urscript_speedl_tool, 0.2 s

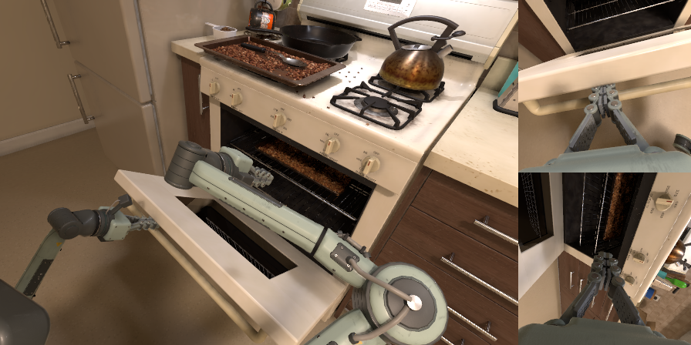R 49 410 482, 58 57 59, 39 -82 41, 0. L -257 656 532, 53 63 57, 73 0 -68, 0. Camera 1220, 5 63 77, 100 -9 0

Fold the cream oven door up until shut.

speedl(in_tool([0.000, 0.000, 0.000, 0.00, 0.00, 0.00]), a=5) # right
rq_move(255) # right
speedl(in_tool([0.219, -0.003, 0.006, 0.00, 0.00, 0.00]), a=5) # left
rq_move(254) # left
